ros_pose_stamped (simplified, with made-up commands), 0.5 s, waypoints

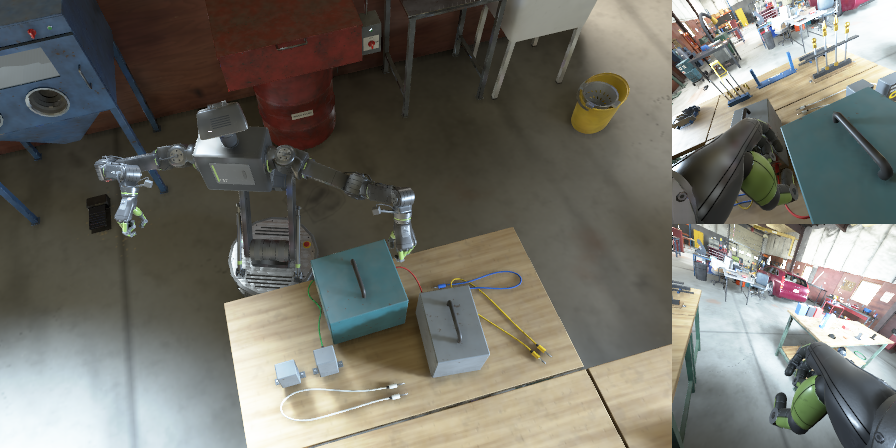R 403 -301 338, 34 24 -91, 91 -34 25, 16, tips 17 25 106, 17 68 107, 6 44 74, -10 40 66, -22 39 59. L 434 666 337, 10 -25 -96, -92 -40 0, 16, tips 17 -25 107, 17 -68 108, 6 -44 75, -10 -40 67, -21 -39 60. Base. Camera 1310 639 2040, -50 -10 -86, -9 99 -6
right_pose: {position: {x: 0.4028, y: -0.3010, z: 0.3377}, orientation: {x: 0.789, y: 0.576, z: 0.214, w: 0.005}}
right_gripper: {position: 0.0156}
right_thumb: {thumb_x: 0.0171, thumb_y: 0.0253, thumb_z: 0.1062}
right_index: {index_x: 0.0173, index_y: 0.0679, index_z: 0.1074}
right_middle: {middle_x: 0.0060, middle_y: 0.0440, middle_z: 0.0744}
right_ring: {ring_x: -0.0097, ring_y: 0.0400, ring_z: 0.0662}
right_little: {little_x: -0.0215, little_y: 0.0390, little_z: 0.0593}
left_pose: {position: {x: 0.4340, y: 0.6662, z: 0.3365}, orientation: {x: 0.829, y: -0.543, z: 0.111, w: 0.075}}
left_gripper: {position: 0.0157}
left_thumb: {thumb_x: 0.0168, thumb_y: -0.0252, thumb_z: 0.1066}
left_index: {index_x: 0.0171, index_y: -0.0682, index_z: 0.1075}
left_middle: {middle_x: 0.0058, middle_y: -0.0437, middle_z: 0.0747}
left_ring: {ring_x: -0.0095, ring_y: -0.0403, ring_z: 0.0666}
left_little: {little_x: -0.0210, little_y: -0.0392, little_z: 0.0596}
base: {forward: 0.0000, left: 0.0000, turn_left: 0.000}

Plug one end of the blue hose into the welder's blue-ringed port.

right_pose: {position: {x: 0.4028, y: -0.2990, z: 0.3381}, orientation: {x: 0.789, y: 0.576, z: 0.214, w: 0.005}}
right_gripper: {position: 0.0158}
right_thumb: {thumb_x: 0.0174, thumb_y: 0.0251, thumb_z: 0.1070}
right_index: {index_x: 0.0175, index_y: 0.0686, index_z: 0.1075}
right_middle: {middle_x: 0.0060, middle_y: 0.0443, middle_z: 0.0750}
right_ring: {ring_x: -0.0097, ring_y: 0.0400, ring_z: 0.0660}
right_little: {little_x: -0.0214, little_y: 0.0389, little_z: 0.0592}
left_pose: {position: {x: 0.4341, y: 0.6681, z: 0.3353}, orientation: {x: 0.829, y: -0.543, z: 0.112, w: 0.076}}
left_index: {index_x: 0.0173, index_y: -0.0681, index_z: 0.1073}
left_middle: {middle_x: 0.0065, middle_y: -0.0436, middle_z: 0.0756}
left_little: {little_x: -0.0208, little_y: -0.0391, little_z: 0.0597}
base: {forward: 0.0000, left: 0.1296, turn_left: 0.001}
